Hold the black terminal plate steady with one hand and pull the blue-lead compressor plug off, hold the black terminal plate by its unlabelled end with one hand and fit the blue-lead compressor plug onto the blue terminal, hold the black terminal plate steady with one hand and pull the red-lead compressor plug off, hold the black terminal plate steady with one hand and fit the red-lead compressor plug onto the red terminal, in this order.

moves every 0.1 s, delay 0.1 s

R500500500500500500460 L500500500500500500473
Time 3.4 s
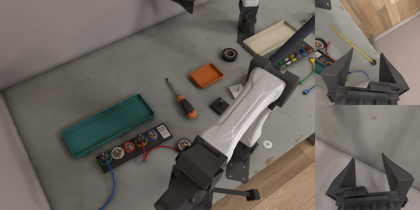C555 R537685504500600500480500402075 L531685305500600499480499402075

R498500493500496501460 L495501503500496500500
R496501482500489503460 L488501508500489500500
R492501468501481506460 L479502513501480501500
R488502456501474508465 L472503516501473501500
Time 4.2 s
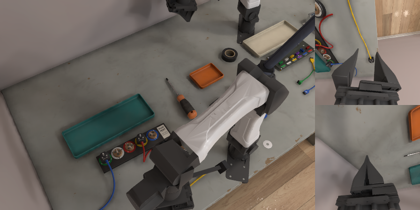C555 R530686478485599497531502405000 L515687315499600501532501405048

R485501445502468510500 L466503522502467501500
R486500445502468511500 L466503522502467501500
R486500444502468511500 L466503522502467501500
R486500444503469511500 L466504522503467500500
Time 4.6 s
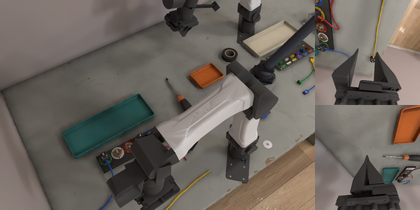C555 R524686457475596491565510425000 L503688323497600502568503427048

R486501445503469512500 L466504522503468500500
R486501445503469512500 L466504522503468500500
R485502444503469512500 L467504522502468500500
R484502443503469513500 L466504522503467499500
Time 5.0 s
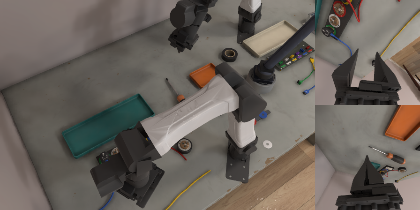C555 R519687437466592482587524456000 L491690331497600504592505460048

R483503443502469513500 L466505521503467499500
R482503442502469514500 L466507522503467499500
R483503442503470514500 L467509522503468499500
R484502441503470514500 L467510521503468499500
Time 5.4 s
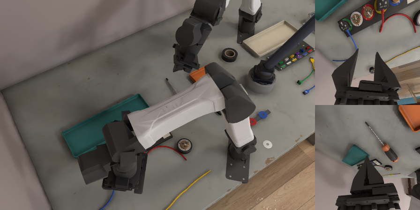C555 R513688416460587470592540493000 L479692339496600506600504502048

R485503442503470514500 L466511521504468498500
R486505443503469514500 L466512521504467498500
R487509446504469514500 L470511519503471498500
R487512446504469514500 L475510515502477499500
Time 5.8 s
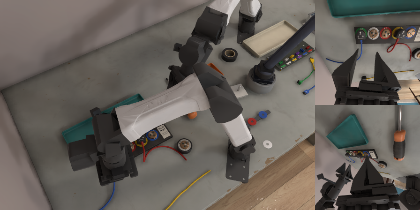C555 R508690395459581458578555529000 L467696347496600508591500541048

R486514448504470514500 L483507510502485499500
R487514449504470514500 L491504506
R489513454504473513500
R491511462503478510500
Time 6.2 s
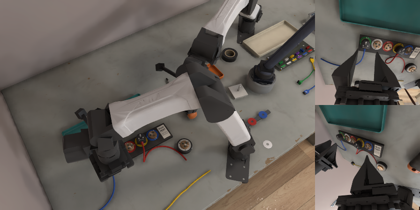C555 R503694377463577448551564557000 L463698349496600509585499553048

R494508475502486507500
R498505488
hold
hold
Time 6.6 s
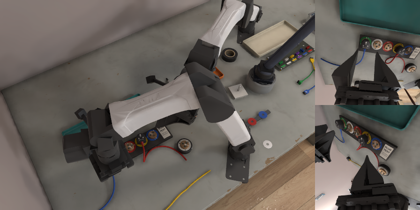C555 R501696370464575445540566564000 L463698349496600509585499553048

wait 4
R500506494500495499500 L498505500500500500497
R500512489500490498500 L496510500500500501497
R501519486500487497500 L495515501
R500524488500488497500 L495518502
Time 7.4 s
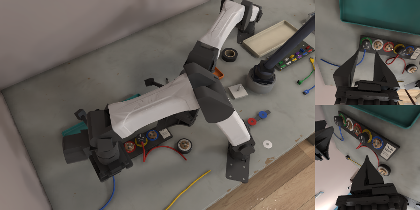C555 R501698367470575442536566566000 L462700349495599509585500552045

R500524493501492498500 L496519501501500501500
R501520497502496499500 L498519501
R500512499 L499517501
L500514501
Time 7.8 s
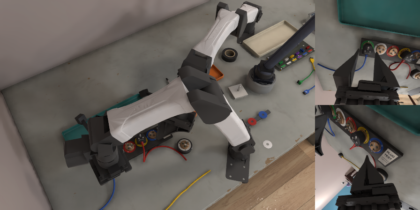C555 R501706365477577440532564570000 L461707349494599509585500552045

L500509501
R500501499500499500500
hold
hold
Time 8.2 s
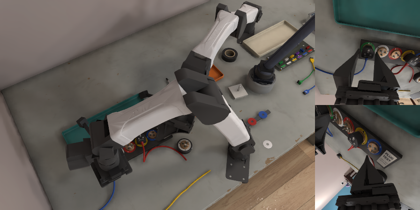C555 R501706365477577440531564570000 L461709349494599509585500553045

L500501501
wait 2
R499505501501500499500 L500500501500500500500
R498509502 L500500502
R499512503502500498500
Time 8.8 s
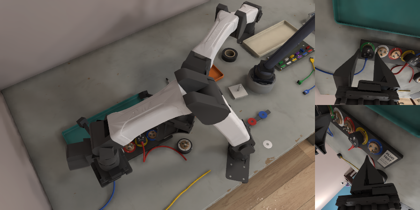C555 R501707365477577440532564570000 L461709350494599509585500552045

R502516505503500497500 L499500501500500500460
R507521509506500495500 L499500500500499500460
R512529515509500492500 L499500500500499500466
R518541523513500488500
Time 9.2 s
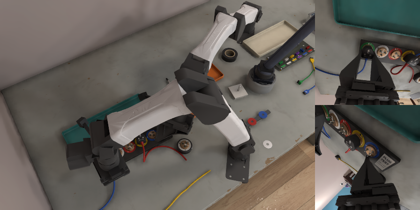C555 R501709366478578441533563571000 L461710350494599509585500553030

R525552532518501484500
R532561540522501480500
R536568547525502478500
R537568549525502477500
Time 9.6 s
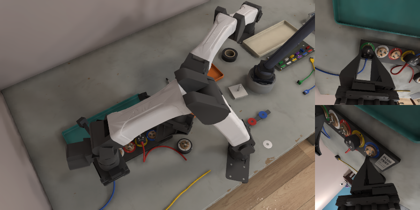C555 R501711366479580443534560572000 L461710350494599509585500553030

hold
R536563547
hold
R536560547
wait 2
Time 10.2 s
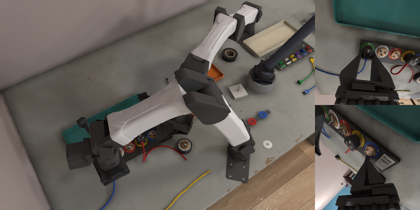C555 R502713367480580444534560573000 L461710350494599509585500553030

L494494503498500508500
L489489505498500513500
L492490507507500501500
L496491508514500488500
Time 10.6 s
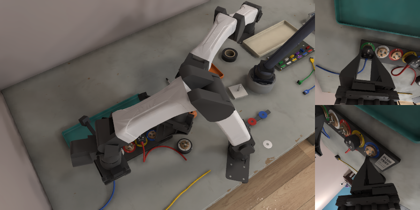C555 R502713367480580444534559573000 L461709350491599507585504552030

L492490506506500501500
L488489505495501520500
L492490506502500510500
L497491508513500491500
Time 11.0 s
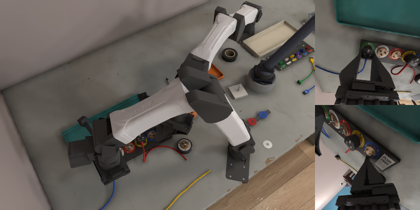C555 R502713367480580444534560573000 L461709349489599506585506553030

L493491508507501500500
L488490507497501519500
L492491506502500509500
L496491508513500490500
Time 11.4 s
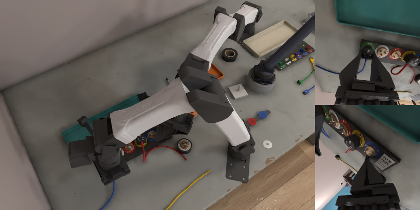C555 R501713367480580444533560573000 L461708349489599506585506553030

L492490508507501500500
L488489507497501519500
L492490506502500510500
L496491508513500491500
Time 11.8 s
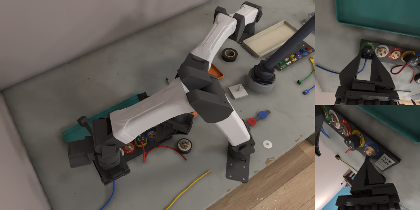C555 R501713367480580443533560573000 L461708349489599506585506553030

L492490509508501500500
L488489507497501519500
L491491507502501510500
L496491509513500490500
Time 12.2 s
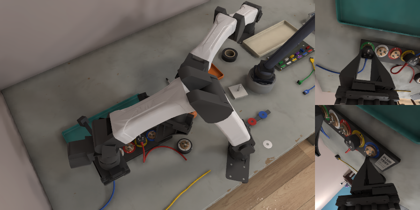C555 R501713367480580443533560573000 L461708349489599506585506553030

L492490509508501499500
L488488507497501518500
L491490506500501512500
L495493507509500495500
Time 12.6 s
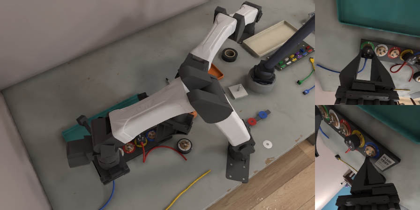C555 R501713366480580443533560573000 L460706350487599507585507552030

L500498504508500491500
L502500502501500499500
L501500500497500504500
hold
